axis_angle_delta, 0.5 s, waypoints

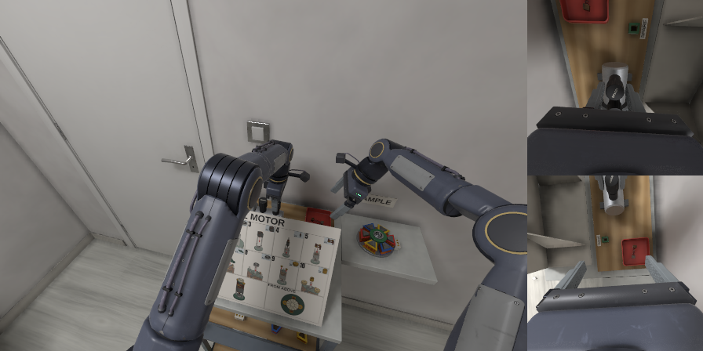R 605 -78 212, -1 42 -91, 100 1 -1, 110. L 608 115 148, 0 0 -100, -100 6 0, 38. Base. Camera 57 21 748, 74 19 -64, 25 -97 0

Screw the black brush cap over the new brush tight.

right position: 0.0 0.0 0.0
left position: 0.0 0.0 0.0; rotation: 0.00 0.00 1.00 61.6
